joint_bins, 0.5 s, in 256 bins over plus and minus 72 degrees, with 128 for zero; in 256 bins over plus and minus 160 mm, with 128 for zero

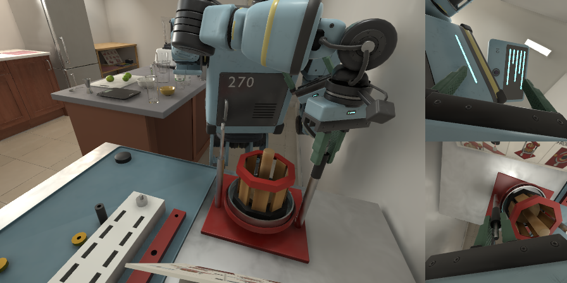R joints 116 -2 -101 61 108 -87 50, 516 41 1105, 0 0 -100, 18 -98 0, 18. L joints -2 12 -10 140 -32 62 -137, 193 113 1235, -18 -58 79, 57 59 56, 110. Torso joints 502. Base. Camera 850 -213 1337, -86 7 -50, 7 100 3

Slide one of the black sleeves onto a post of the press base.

128 128 128 128 128 128 129 85 128 128 128 128 128 128 128 255 128 128 128 128
